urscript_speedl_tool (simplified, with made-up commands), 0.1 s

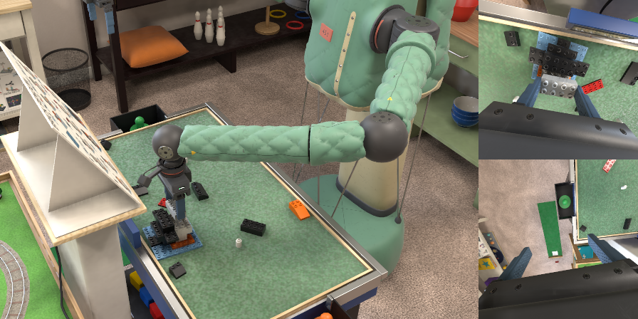R -421 828 1762, 0 100 0, 60 0 -80, 110. L -161 1082 1197, 0 100 0, -47 0 88, 62. Base. Camera 1198, 0 61 79, 100 -1 0

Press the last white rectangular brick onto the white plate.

right: speedl(in_tool([0.010, 0.000, -0.007, 0.00, 0.00, 0.00]), a=5)
right: rq_move(0)
left: speedl(in_tool([0.003, -0.013, 0.053, 0.04, 0.02, 0.13]), a=5)
left: rq_move(133)
set_base([0.000, 0.000, 0.00])
